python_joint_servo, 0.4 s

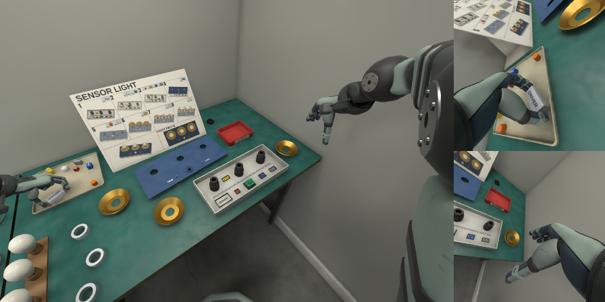R joints 162 -17 -39 108 -44 -21 6, 503 -272 259, 0 0 -100, 100 0 0, 81, tips 13 -10 103, 18 89 104, 3 90 105, -11 90 102. L joints 126 71 31 61 37 -41 -112, 488 561 22, 0 0 -100, -88 47 0, 60, tips 13 -3 104, 20 -75 105, 6 -76 105, -8 -34 55. Torso joints 624. Base. Head -3 45. Camera 135 -3 559, 70 -4 -71, -6 -100 0
right.servo_j([2.834, -0.296, -0.684, 1.882, -0.767, -0.374, 0.100])
right.gripper.move(0.081)
right.move_thumb(0.013, -0.010, 0.103)
right.move_index(0.018, 0.089, 0.104)
right.move_middle(0.003, 0.090, 0.105)
right.move_ring(-0.011, 0.090, 0.102)
left.servo_j([2.203, 1.245, 0.546, 1.058, 0.649, -0.714, -1.949])
left.gripper.move(0.060)
left.move_thumb(0.013, -0.003, 0.104)
left.move_index(0.020, -0.075, 0.105)
left.move_middle(0.006, -0.076, 0.105)
left.move_ring(-0.008, -0.034, 0.055)
torso.move(0.624)
base.move(0.000, 0.000, 0.000)
head.move(-0.060, 0.788)

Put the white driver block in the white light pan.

left.servo_j([2.201, 1.245, 0.547, 1.057, 0.647, -0.715, -1.949])
left.gripper.move(0.047)
left.move_thumb(0.013, -0.009, 0.104)
left.move_index(0.020, -0.069, 0.105)
left.move_middle(0.005, -0.071, 0.105)
